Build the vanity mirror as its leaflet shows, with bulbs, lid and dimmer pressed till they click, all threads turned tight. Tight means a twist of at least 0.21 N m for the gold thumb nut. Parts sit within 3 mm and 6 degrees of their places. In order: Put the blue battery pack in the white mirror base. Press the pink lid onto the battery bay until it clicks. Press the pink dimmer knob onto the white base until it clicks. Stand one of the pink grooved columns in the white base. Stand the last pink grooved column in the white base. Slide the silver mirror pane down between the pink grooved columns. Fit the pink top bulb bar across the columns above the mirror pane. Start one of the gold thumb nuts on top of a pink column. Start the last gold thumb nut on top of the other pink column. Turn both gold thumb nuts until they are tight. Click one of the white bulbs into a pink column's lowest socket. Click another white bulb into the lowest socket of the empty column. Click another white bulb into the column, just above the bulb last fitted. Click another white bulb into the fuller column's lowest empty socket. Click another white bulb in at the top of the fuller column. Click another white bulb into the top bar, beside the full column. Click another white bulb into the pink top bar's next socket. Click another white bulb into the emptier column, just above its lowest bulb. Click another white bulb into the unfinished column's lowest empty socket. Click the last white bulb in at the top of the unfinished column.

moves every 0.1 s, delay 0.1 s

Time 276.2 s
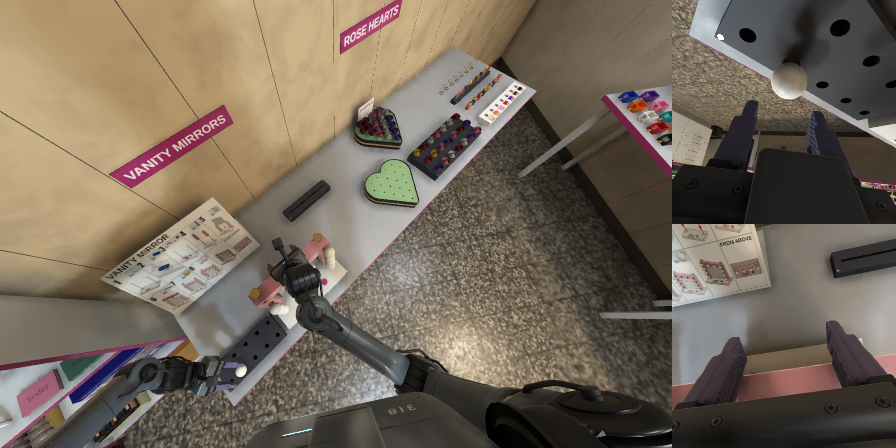C568 R456680295457578544572500569080e548650216 L417727204555582485526500597051e372605177 E490568

L502500499
hold
hold
L501513498499500500496
L501525498
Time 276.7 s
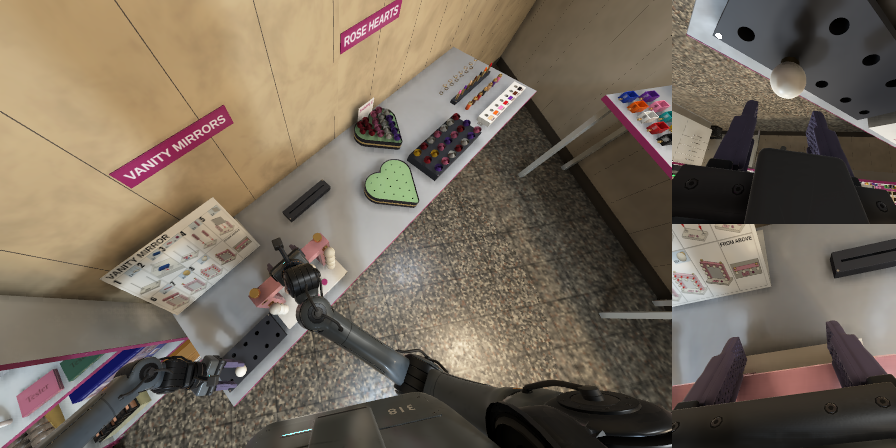C568 R456680295457578544572500569080e548650216 L417729204555582485526500597051e373607178 E490568

L503527499
L501524499
L501516499
L501507499500501500460
L500503498500501500460
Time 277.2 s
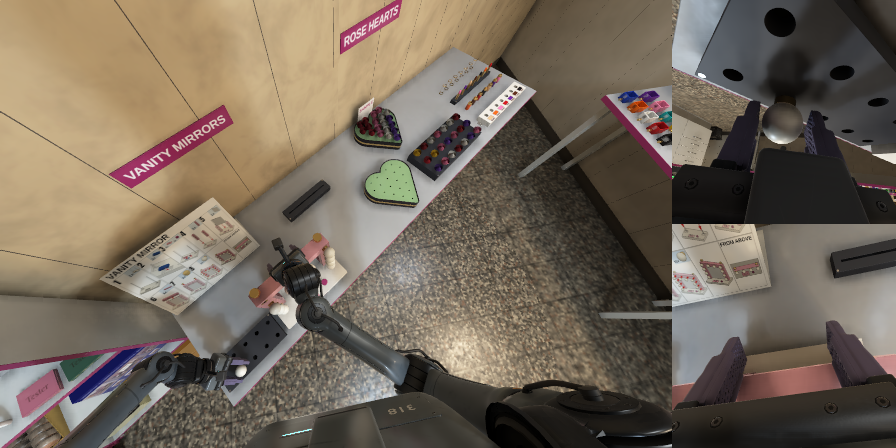C568 R456680295457578544572500569080e548650216 L417739204556582484527500596036e378616180 E490568

L500501499500500500490
L500501499500500501490
L501501498500500501490
L501501498500500500490
hold
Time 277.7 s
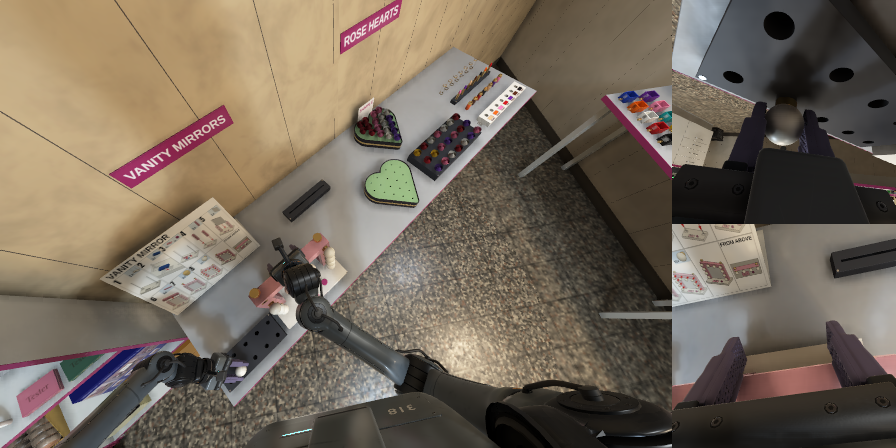C568 R456680295457578544572500569080e548650216 L417739204555582484527500596035e378616180 E490568

hold
L501499498
L501488498
L502476501502500500500
L508474513513500502500e484468488
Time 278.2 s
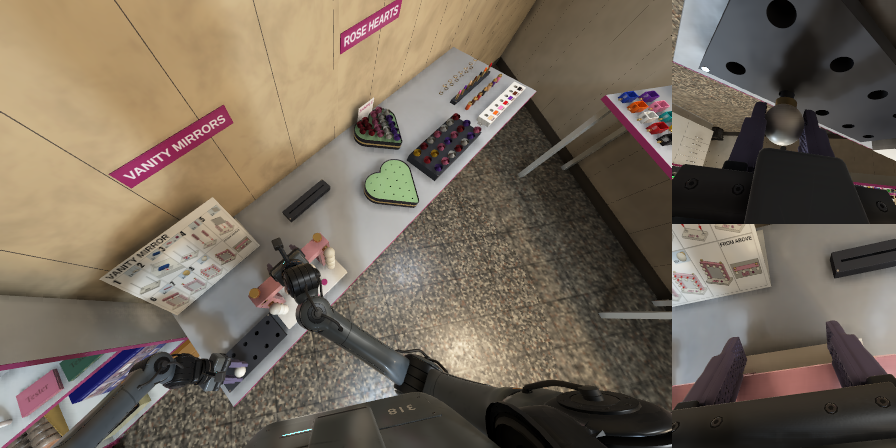C568 R456680295457578544572500569080e548650216 L417734205555582485527499596035e376611178 E490568

L518478525525501503500e486466483
L526478530531500504500e491472481
L530476531533497504500
L533474529533495504500
L534473527532494504500
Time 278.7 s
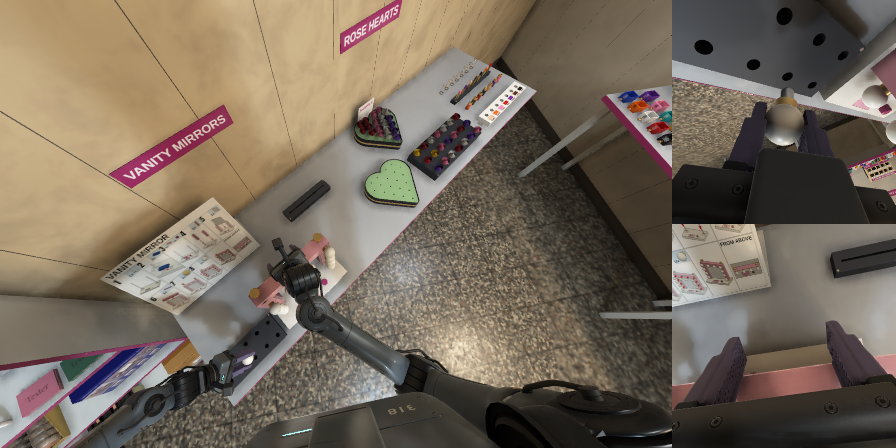C568 R456680295457578544572500570080e548650216 L430720220548582532527452583035e372598168 E490568

L535472525530491504500
L536472524529489505500
L536471522529488505500
L535469522528486505500
L533468521526484506500
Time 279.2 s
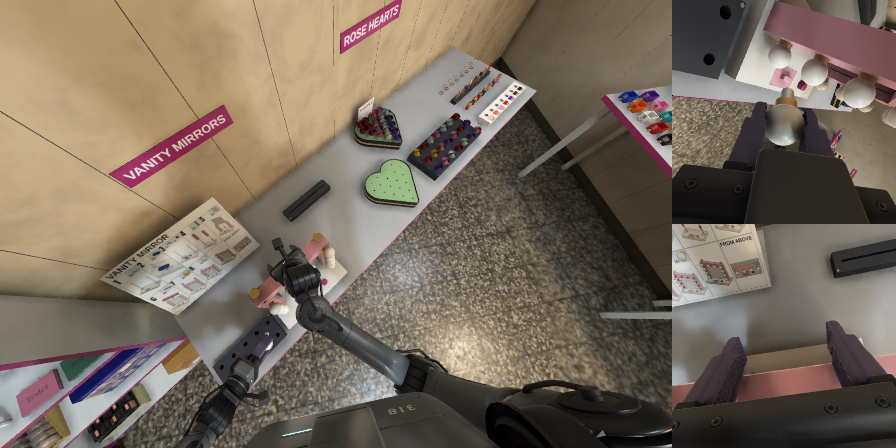C568 R456680295457578544572500570080e548650216 L449704234530555578519416551035e389609150 E490568

L530467523525482507500
L522467525522480508500
L512467528518479509500e561529489
L498470530512480510500e549524498
L487476529507483510500e536519504
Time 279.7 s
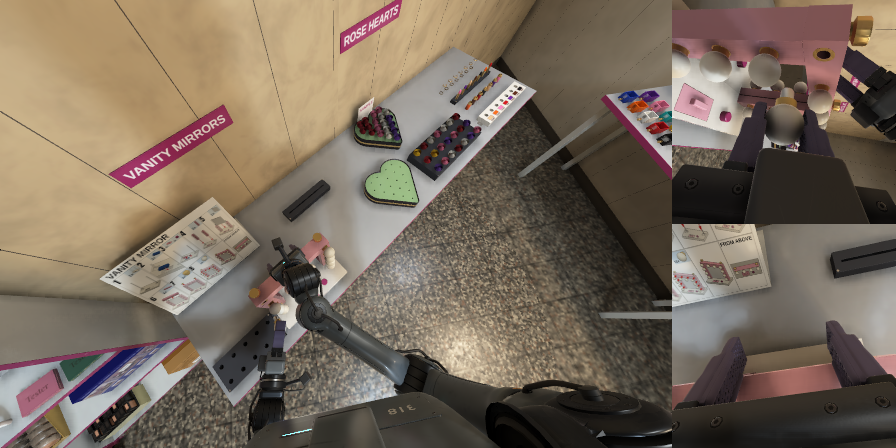C568 R456680295457578544572500569080e548650216 L457686249491523597521405525035e420624140 E490568

L488487517503490506500
hold
hold
L501501498500500500500
L501501499
